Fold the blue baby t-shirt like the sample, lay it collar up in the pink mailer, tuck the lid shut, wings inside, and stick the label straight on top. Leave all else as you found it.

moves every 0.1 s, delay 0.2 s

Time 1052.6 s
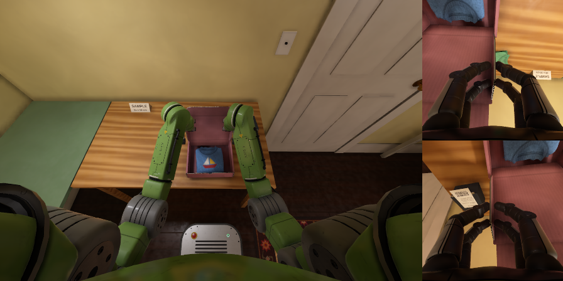C558 R525655367505586550401500511005t518490646i518510646m482509646r482489646e540632268 L470656368496587550400500493004t519510646i518490647m482492646r482511647e455622265 E500557

R495500500499510500500m500501500 L505499500500489500500
R497500500499507500500 L504500500500493500500m500499501
R498500500500504500500 L502500500500496500500
Lm500498500
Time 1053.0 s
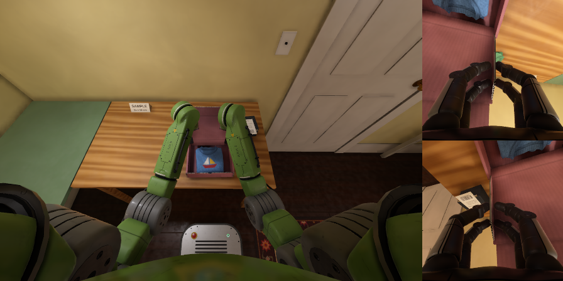C558 R524655368513587548404500527005t518490647i518510646m482509646r482489646e538631270 L472655368488587548403500476005t518510647i518490647m482492646r482511647e457621267 E500557

hold
Rt501503499 Lm500498500
Rt501500499i500503500m500504500r500498500 Lt500500499i500497500m500495501r500503500
R500499499500499500500t501493499i500509500m500509500r500492500 L501500499500502500500t500506499i500492500m500488501r500508500
R500499499500497500500t500485499i500514500m500514500r500487500 L501499499500503500500t500514499i500487500m500480500r500513500
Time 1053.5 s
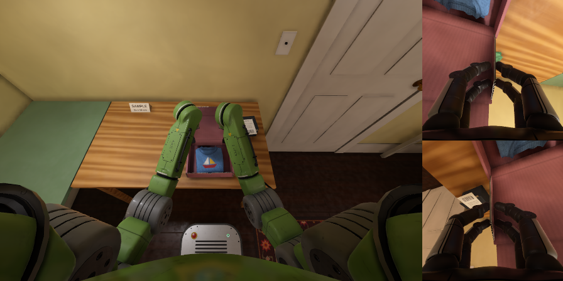C558 R524655368515586548404500529005t518490647i518510646m482510646r482489646e538631270 L472655368486587548404500473005t518510647i518489647m482491646r482511646e457621267 E500557

R501499499500496500500t500479498i500517500m500517500r500483500 L500499498500504500500t500520498i500483500m500474499r500517500
R501499498500496500500t500481498i500514500m500517500r500486500 L499499498500504500500t500519498i500486500m500475499r500514500
R501499498500495500500t500486498m500515500 L498499498500505500500t500514498m500480499
R502499498500495500500t500493500i500504500m500508500 L498498498500505500500
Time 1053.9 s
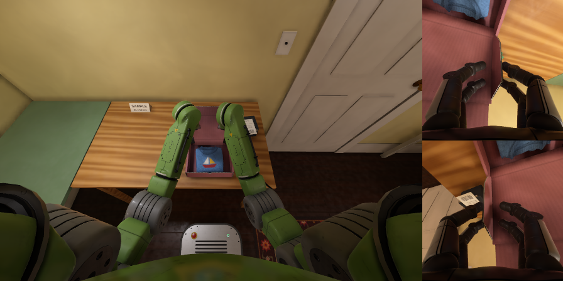C558 R524655368512586549403500525044t519467645i518527646m482526646r482473647e539631269 L472655368489587549402500479043t518532645i518473647m482467646r482527647e456621266 E500557

R502498498500495500500t500499501m500501500 L498499498500505500500t500498501i500504499m500505500r500496499
R502498498500495500500t500506502m500498500 L499499499500505500500t500486499i500518495m500524497r500482495
R502499499500495500500t500508501 L499499499500505500500t500475496i500532488m500540491r500468488
R502499499500495500500t500506501 L498499498500505500500t500472492i500537482m500541486r500462482
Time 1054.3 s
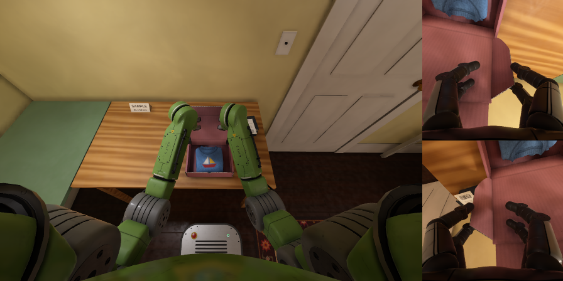C558 R524655367509587549402500518054t519461645i518531646m482533646r482469646e540632268 L471655368492587549401500485049t518536645i518472646m482460645r482529646e455621265 E500557

R502499498500495500500m500499501 L498498498500505500500t500487497i500519492m500519494r500479492
R501499498500495500500r500503500 L499498498500504500500t500495500i500504502m500505500r500490498
R501499498500496500500t500502500i500496500m500496500r500504500 L499499498500504500500t500503503i500493508m500498503r500498502
R501499499500497500500t500506499i500491498m500491498r500509498 Lt500507504i500488508m500493505r500504504
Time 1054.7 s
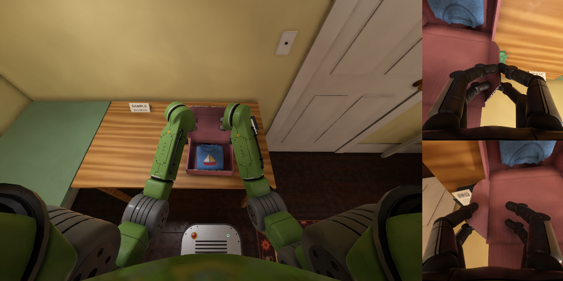C558 R525655367504587550400500509047t519468646i518531646m482531647r482467647e541632268 L470655367497587550400500493000t518514641i518502636m482490640r482506640e454622264 E500557

Ri500490498m500490498r500510498 L499499499500501500500t500509504i500486507m500489505r500508504
R500499499t500499500i500503500m500503500r500500499 L500499499t500502502i500495503m500495503r500502502
Rr500497501 Lm500499501
Rt500495501r500496501 Lt500498500i500501501m500501500r500497500
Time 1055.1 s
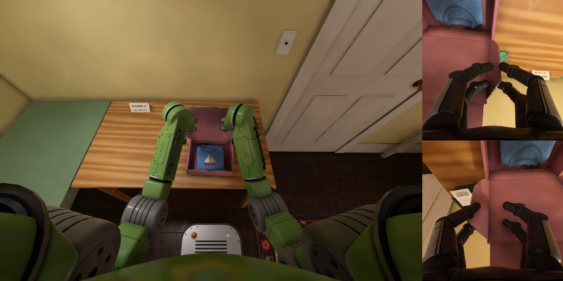C558 R525655367503587550400500507033t519474646i518523645m482523645r482473646e541632267 L470655367498587550400500496015t518521645i518490644m482482645r482513645e454622264 E500557

Rr500498501 Li500499501r500499500
Rt500499500r500499500 Lm500499500
Lm500499501
Rr500501499 Lm500498501
